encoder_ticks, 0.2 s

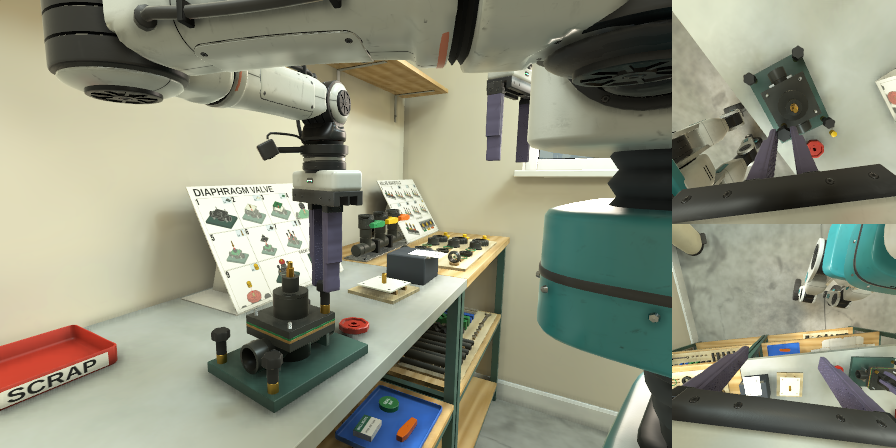R joints 132 65 -97 121 -58 107 -121, 322 -280 1149, 0 0 -100, 0 100 0, 128. L joints 90 36 -90 109 90 -89 -28, 420 122 952, 0 -1 -100, 98 -20 0, 24. Torso joints 388. Base. Camera 11 480 1113, 73 -67 -13, -68 -73 0
3547,2791,945,3420,1383,3268,673,128,3070,2453,1023,3285,3071,1030,1726,24,388,0,0,2048

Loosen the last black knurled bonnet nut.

3547,2791,945,3421,1383,3268,674,128,3071,2457,1021,3288,3069,1031,2067,15,389,0,0,2048
